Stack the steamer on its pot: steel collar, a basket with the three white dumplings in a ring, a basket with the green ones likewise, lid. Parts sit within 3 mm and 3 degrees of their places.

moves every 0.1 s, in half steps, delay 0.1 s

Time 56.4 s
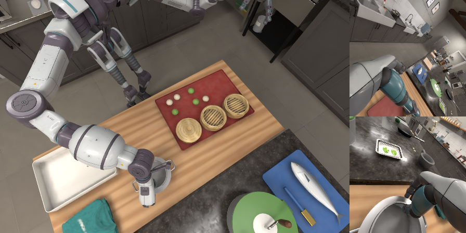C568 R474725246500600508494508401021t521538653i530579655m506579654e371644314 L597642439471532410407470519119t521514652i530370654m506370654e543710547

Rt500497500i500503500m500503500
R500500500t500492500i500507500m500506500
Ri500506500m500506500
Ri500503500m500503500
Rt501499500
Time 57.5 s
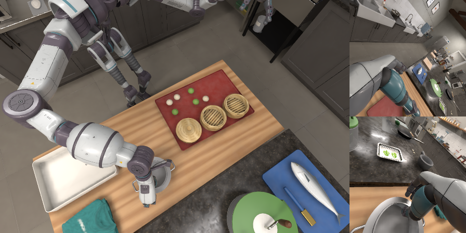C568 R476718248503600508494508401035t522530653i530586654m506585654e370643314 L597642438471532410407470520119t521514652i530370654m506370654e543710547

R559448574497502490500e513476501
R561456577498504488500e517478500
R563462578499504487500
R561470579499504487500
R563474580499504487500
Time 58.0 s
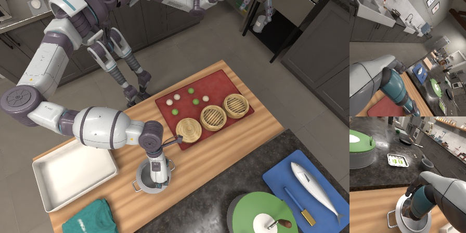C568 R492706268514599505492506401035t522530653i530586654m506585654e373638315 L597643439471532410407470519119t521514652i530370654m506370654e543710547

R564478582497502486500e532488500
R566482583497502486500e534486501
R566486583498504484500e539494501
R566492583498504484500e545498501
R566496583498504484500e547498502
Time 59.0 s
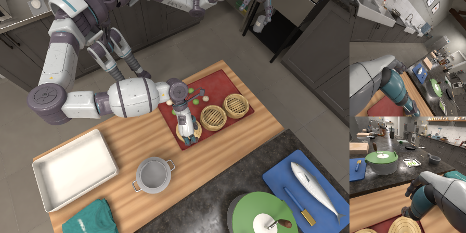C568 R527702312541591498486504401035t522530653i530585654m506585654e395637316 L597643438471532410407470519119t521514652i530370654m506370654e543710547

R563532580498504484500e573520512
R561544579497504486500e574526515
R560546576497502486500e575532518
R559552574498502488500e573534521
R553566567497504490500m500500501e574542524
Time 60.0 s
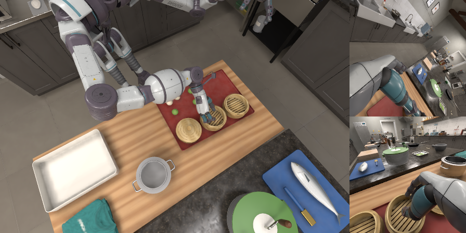C568 R555726346558581492481503402035t522530653i530585654m506586655e431652326 L597642438471532410406470519119t521514652i530370654m506370654e543710547

hold
R500498500
hold
hold
hold
Rt500497501i500504501m500501500
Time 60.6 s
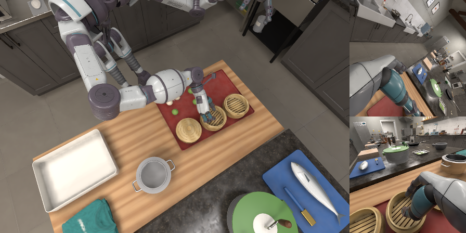C568 R555728347558581492482503402035t522530653i530585654m506585655e433654327 L597642438471532410407470519119t521514652i530370654m506370654e543710547

Rt499481502i500524499m500514500
Rt499453497i500544494m500539496
Rt500437482i500561481m500558486
Rt500445477i500551478m500558478
Rt499469480
Rt500488489i500513490
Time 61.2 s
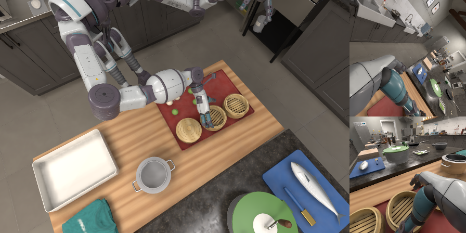C568 R555728347558581492482503402119t521469642i530647640m506641644e433654327 L597642438471532410407470519119t521514652i530370654m506370654e543710547

Rt501496495m500507495
hold
hold
R504510500t500504503i500497504m500496504
R508520501t500505504i500495505m500495505
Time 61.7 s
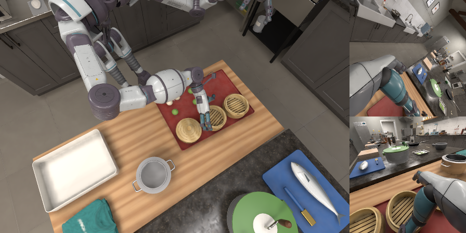C568 R555728347558581492482503402119t522456631i530660630m506660631e433654327 L597642438471532410407470519119t521514652i530370654m506370654e543710547

R511528500t500505504i500495505m500495505
R509528499t500504504i500494505m500495504
R509526499t500503505i500495504m500496504
R507524499t500502503i500499500m500499500e503526503
R507524499t500506502i500496502m500497501e501534503
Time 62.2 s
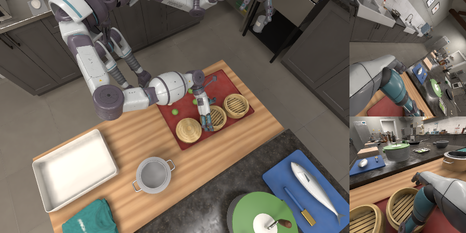C568 R558734347558581492482503402119t522463637i530652638m506653638e435658328 L597642438471532410407470519119t521514652i530370654m506370654e543710547

R505522498t500501501i500499501m500499501e499534502
R505518498t500503501i500498502
R507514499t500506503i500496502m500497501
R504508500t500497499i500501500m500500501
R501504503501500498500t500498499i500501500m500499500
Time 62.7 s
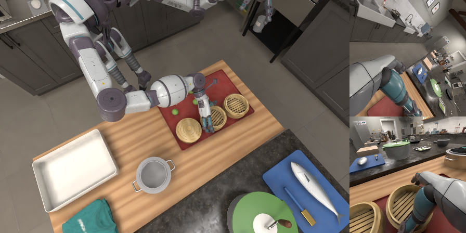C568 R559739347558581492482503402119t522467639i530649639m506651640e436665329 L597642438471532410407470519119t521514652i530370654m506370654e543710547

Rt500499499i501500500
Rt500503502i500497502m500498501
Rt500501501i500498502m500498502
Rt500503503i500496505m500495506
R500500500t500506504i500493506m500492507
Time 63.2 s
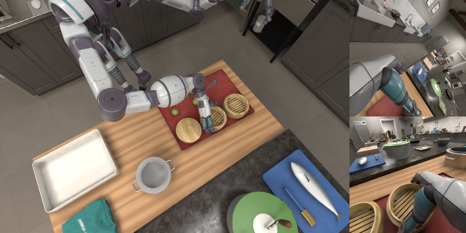C568 R560739347559581492482504402119t522468640i530648641m506649641e435665329 L597642438471532410407470519119t521514652i530370654m506370654e543710547

Rt500508505i500492506m500489508
Rt499507504i500501498m500494504
Rt499502502i500496502m500499500
R500502500t500504501i500491503m500497499
Rt500511504i499485506m500493500
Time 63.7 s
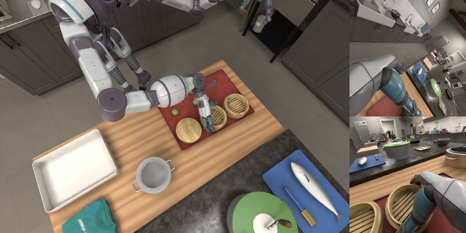C568 R559739347559581492482504402119t522473645i530644644m506643648e435665329 L597642439471532410407470519119t521514652i530370654m506370654e543710547

Rt500514505i499486505m500492501
Rt501517506i499484507m500490504
Rt501520506i499485506
hold
hold
hold
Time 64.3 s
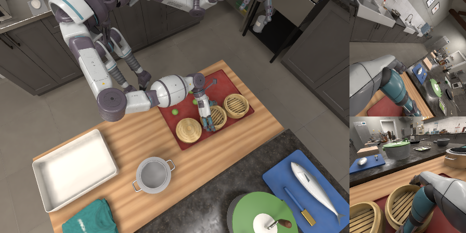C568 R559739347559581491481503402119t522474645i531640648m506640649e435665329 L596642439471532410407470519119t521514652i530370654m506370654e543710547

R499470497
R496436494e487464490
R485406483e474446483
R472400473e462444478
R461404464e448450474
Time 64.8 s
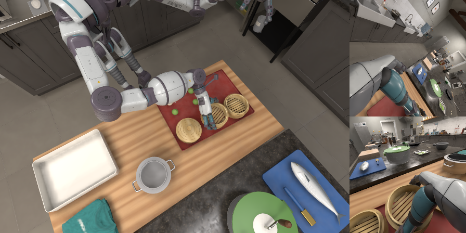C568 R557725345559581492481503402119t523474645i530640648m505640649e433659327 L597642439471532410407470520119t521514652i530370654m506370654e543710547

R454408455e438452472
R448416448500502500500e431456474
R442424446e426462476
R440426441t498519506m501491502e420462478
R434438439e416472479
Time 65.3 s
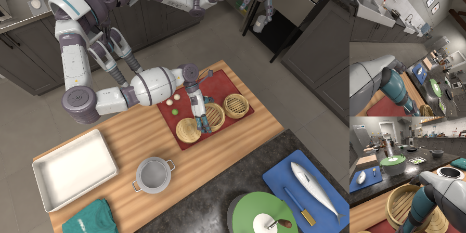C568 R544702332559580491480503402119t523474645i530640648m505640649e416647320 L597642438471532410406470520119t521514652i530370654m506370654e543710547

R431440435e412476482
R430444433e413482486
R429450430e411486490
R425460429e410488493
R424466428500502500500e405490496
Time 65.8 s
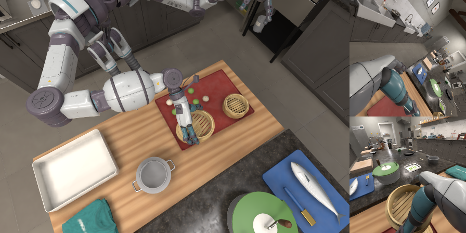C568 R526688314559581491481504402119t522474645i530640648m506640649e392641315 L597642438471532410407470520119t521514652i530370654m506370654e543710547

R422470427
R421482424
R421488423e409506506
R420500422500502500500
R421508424
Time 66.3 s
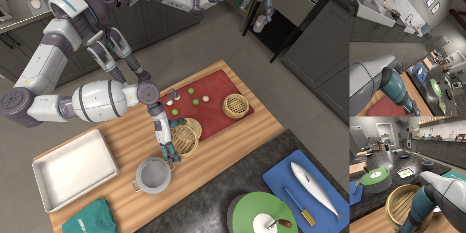C568 R506683294559581491480504402119t522474645i530640648m506640649e367641315 L597642438471532410407470520119t521514652i530370654m506370654e543710547

R422522427t500520506i499486505
R424530428e427518515
R427542429e435514517
R432552433500502500500
R441558444
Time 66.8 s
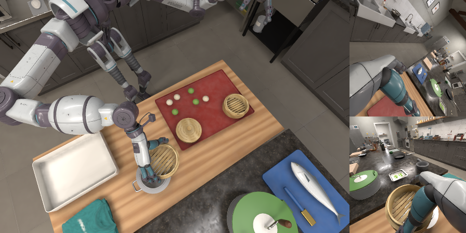C568 R486691275558581491479504402119t522474645i530641648m506640649e347646318 L597642438471532410407470520119t521514652i530370654m506370654e543710547

R451560456
R464550466
R475540477
R487522488
R495508496
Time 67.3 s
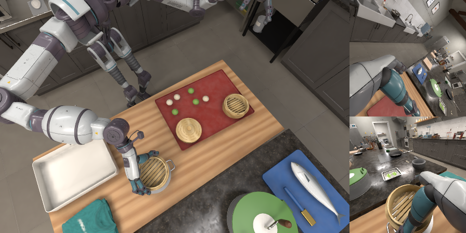C568 R476704265558581491479504402119t522474645i530641648m506640649e337650321 L597642438471532410407470519119t521514652i530370654m506370654e543710547

hold
hold
R498520499497500501500
R498540499496500500500
R499548497t500521507i498486505
R499542497496500498500e503502499
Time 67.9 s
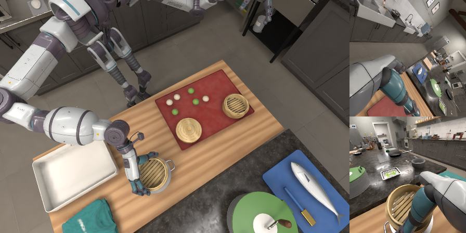C568 R475708265558581489479502402119t522474645i530641648m506640649e337651321 L597642439471532410407470519119t521514652i530370654m506370654e543710547

R498536499
R499528502
R500516500
hold
R500500500
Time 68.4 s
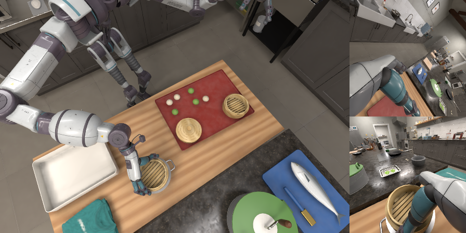C568 R475717264558580488479501402119t522473645i530640648m505640649e338652321 L597642439471532410407470519119t521514652i530370654m506370654e543710547

Rt500523506i499487504
hold
R500500500
R500502500t501517506i499490504m501493501
Rt499505502i500496502m500497501
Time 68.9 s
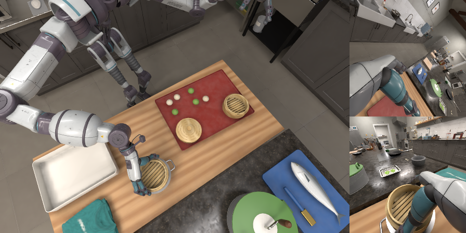C568 R475717264558580488479501402119t523475645i530641647m505641649e338652321 L597642439471532410407470519119t521514652i530370654m506370654e543710547

Rt500499500i500499500m500499500
Rt499499500i500500499m500500499
Rt500499499m500500499
Rt499499499i500501500m500501499
Rt502497498i500503498m500503498
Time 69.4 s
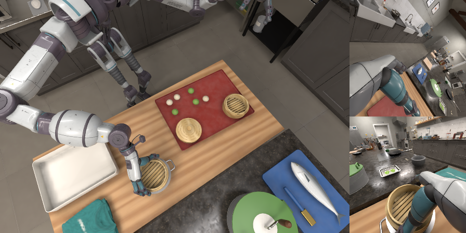C568 R475717264559580488479501402119t523472644i530643646m505642648e338652321 L597642438471532410407470519119t521514652i530370654m506370654e543710547

Rt498493495i500507494m501508493
Rt497492494m501508493
Rt497496497
Rt499500500m500501499
hold
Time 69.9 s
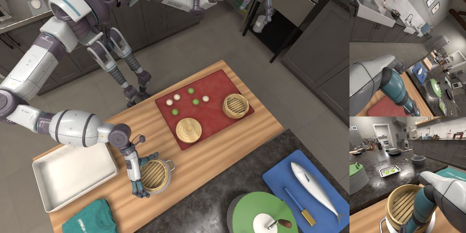C568 R475717264558580488479501402119t521464639i530650640m506651641e338653321 L597642438471532410407470519119t521514652i530370654m506370654e543710547

hold
hold
R500472500
R500444500i500499500
R500432500
R500440500
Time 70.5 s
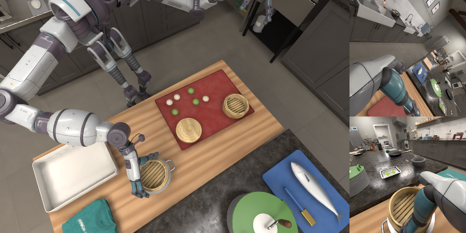C568 R475712264559580488479501402119t521466640i530650640m506650641e337652321 L597642438471532410407470519119t521514652i530370654m506370654e543710547

R500464500
hold
hold
hold
hold
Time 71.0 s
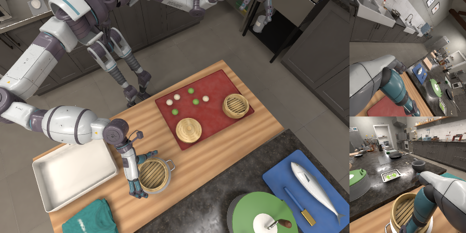C568 R475704264558580488479501402119t521466640i530649640m506650641e337650322 L597642438471532410407470519119t521514652i530370654m506370654e543710547

Rt500502502i498498503m500491502
Rt500508506i495492508m500456502
Rt501514509i493485511m501420480
Rt502517509i493484509m502420458
Rt501514507i496487506m503449452
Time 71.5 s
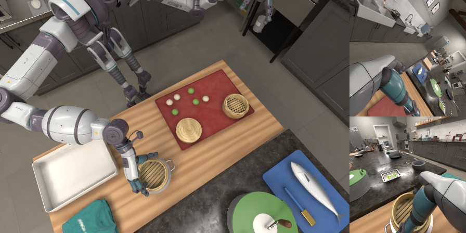C568 R475704264558580488479501402118t521475647i524640649m506587635e337650322 L597642438471532410407470519119t521514652i530370654m506370654e543710547

hold
Rt499503501
Rm500499496
R503500503t500506501i500498500
R517496526500498500500t500510501i500495501
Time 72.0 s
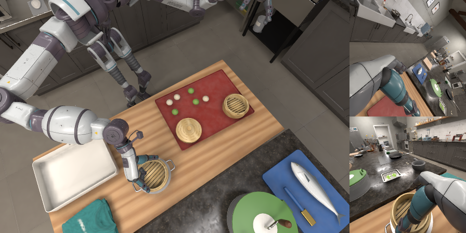C568 R475704264558580488479501402085t522486652i522628653m508554594e337650322 L597642438471532410407470519119t521514652i530370654m506370654e543710547

R536494556500496500500t500512501i500493501e523492492
R550494579500494500500t499512501i499494500e535490488
R559498589499492502500t499511500i499494499e540494486
R560506591499490502500t500511500i500496498e545498486
R562512592500490500500t500511500i500498498e549498485
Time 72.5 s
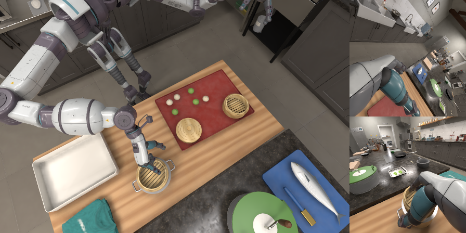C568 R486703282559580490483500401059t521504653i521613657m508554593e343649320 L597642439471532410407470519119t521514652i530370654m506370654e543710547

R560518591500490500500t500511500i500497499e554502485
R558522591499488502500t500511500i500494500e555504486
R558526591499488502500t500510500i500490500e557508487
R558524591500488500500t500507500i500490500e561504488
R558530591500488500500t500502500i500490500e569506489
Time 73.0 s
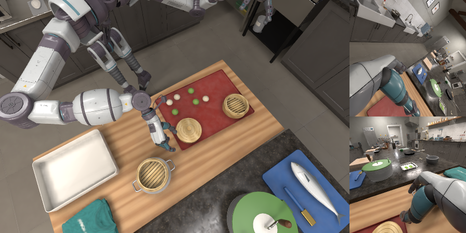C568 R501708306559580495493499400039t521520653i521604655m508554593e357650316 L597642438471532410406470519119t521514652i530370654m506370654e543710547

R557532588499488502500t500501500i500491500e571510490
R559532589499486502500t500501500i500495500e572514493
R557534588500486500500t500500499e577514497
R557536588498488499500t501508499i501491499m500500497e581514498
R557538588498488499500t500501500i500498500m500500499e584518502
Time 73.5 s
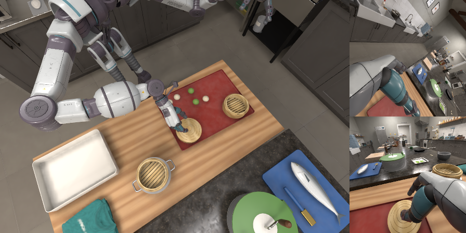C568 R516716330559581502505498400032t521522653i522595655m508554593e376653314 L597642438471532410406470519119t521514652i530370654m506370654e543710547

R557536588500488500500t500505500i500493499m500500499e585518504
R557536588500488500500t499497501i499503500m500500502e585522509
R557534588500488500500e587526514
R557530588498490499500t500497500e590522517
R554536589499490502500e592526523
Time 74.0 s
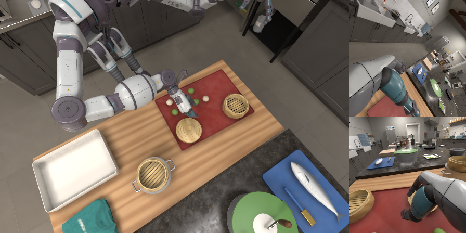C568 R531726354558581507515497401029t521524653i522592655m508554593e399658316 L597642438471532410406470519119t521514652i530370654m506370654e543710547

R556532590500490500500e591524526
R553526582500492500500e584522528
R546522573500494500500e575520528
R537516558e561518525
R527512545e544514518
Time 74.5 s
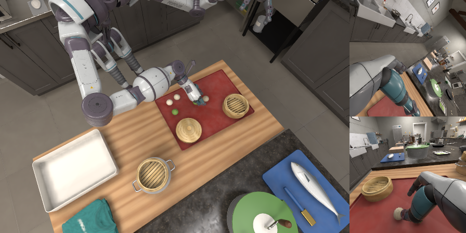C568 R544733376557581510522497403030t521523653i522593655m508554593e422664323 L597642439471532410407470519119t521514652i530370654m506370654e543710547

R514508525
hold
hold
hold
hold
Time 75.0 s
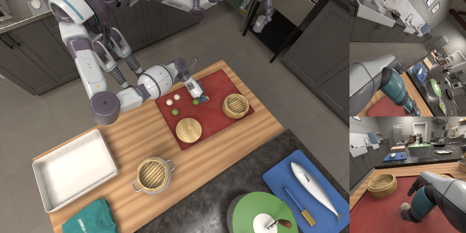C568 R547734380557581511522497403030t521523653i522593655m508554593e428666326 L597642438471532410407470519119t521514652i530370654m506370654e543710547

R504514502498498499500
R507528505
R509534504e511518509
R509532504e510512506
R509528504
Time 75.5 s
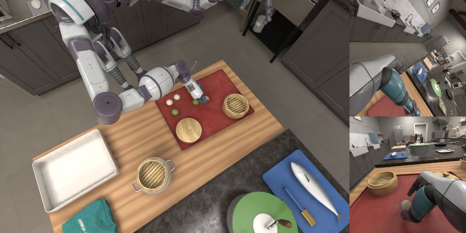C568 R548739381557581510523496403030t521523653i522593655m508554593e430669326 L597642438471532410407470519119t521514652i530370654m506370654e543710547

R506524500
R504512500
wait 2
Rt500502500i500499500
Rt500506500i501495500
Rt500509500i501492500
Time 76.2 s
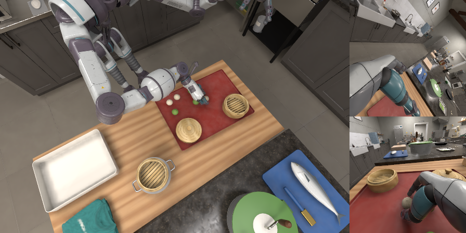C568 R549744381557581510523496403030t521523653i522593655m508554593e431671328 L597642438471532410407470519119t521514652i530370654m506370654e543710547

Rt500511500i501489500
Rt500501500i500498500m500500499
Rt500503499i500496499m500500497
Rt501506498i501493498m500499496
Rm500500496
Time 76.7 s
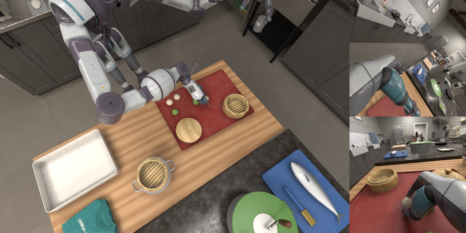C568 R549744381557581510523496403020t521530653i523586655m508554592e431671328 L597642438471532410407470519119t521514652i530370654m506370654e543710547

Rt501508499i501493499m500500496
Rm500500496
Rm500500496
Ri501492499m500500496
hold
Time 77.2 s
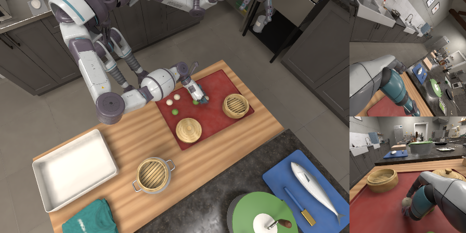C568 R549744381557581510523496403016t522532653i523584654m509554586e431671328 L597642438471532410407470519119t521514652i530370654m506370654e543710547

R500494500t500508499m500500496
R496466494500504500500
R491436485500508500500t501509498i501492498m500501497e491464490
R478420465500512500500e477452482
R465420443500518500500e462454478
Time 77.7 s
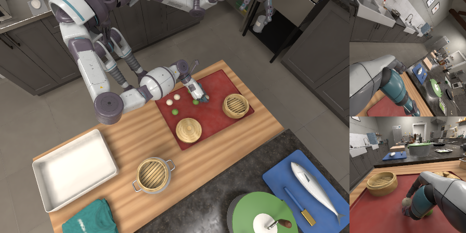C568 R549737380558581509520496402015t521533653i523583655m509554580e430668327 L597642438471532410407470519119t521514652i530370654m506370654e543710547

R454430427500522500500e450460475
R452438418500524500500t501508499m500501499e445464475
R449448414499526502500e444472477
R447452413499528502500e447476483
R447454413500530500500e448478485
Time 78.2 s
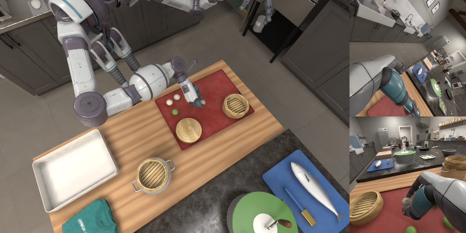C568 R537719360559581497501496400015t521534653i523582654m509556579e417658320 L597642438471532410407470520119t521514652i530370654m506370654e543710547

R446458411500532500500e450478486
R445464408501532503500e450482486
R445466406499532502500e453484489
R445470406499532502500e454486492
R445472408500534500500e457486493
